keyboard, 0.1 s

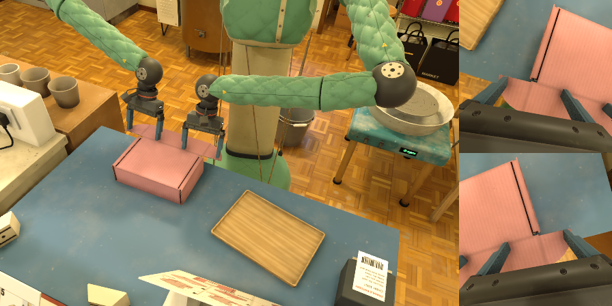R -254 801 892, -14 94 -31, -90 1 45, 107. L -51 800 811, -11 94 -32, -96 -1 28, 107. Camera 888, 4 71 71, 100 -5 0

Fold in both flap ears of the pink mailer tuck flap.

R> f3 k1 l3 L> f3 i1 j3
